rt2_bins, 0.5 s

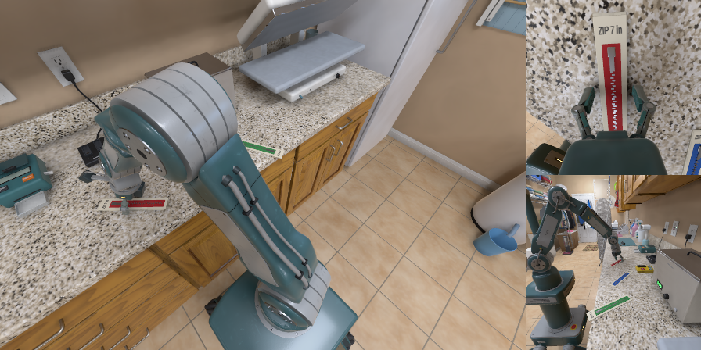R 506 186 15, 24 26 -94, 76 -65 1, 53. Base. Camera -2 106 575, 46 -41 -79, -66 -75 0

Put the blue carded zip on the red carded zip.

0 129 123 155 128 128 128 54 128 128 128
